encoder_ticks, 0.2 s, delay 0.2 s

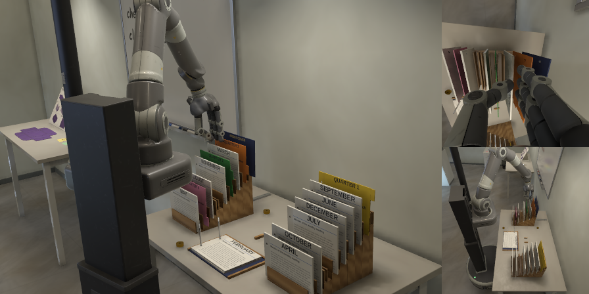R joints -34 25 -8 111 -23 38 43, 578 216 319, 27 -7 -96, 93 -24 27, 5, tips 0 -15 175, 30 12 189, 0 13 190, -30 11 189. Torso joints 921. Base. Camera -889 -1151 861, 71 64 -28, 66 -75 -6
1660,2336,1962,3308,1782,2482,2538,5,0,-15,175,30,12,189,0,13,190,-30,11,189,921,0,0,2048

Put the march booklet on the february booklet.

1662,2339,1963,3310,1784,2476,2537,8,0,-18,176,30,11,188,0,12,189,-30,11,189,921,0,0,2048
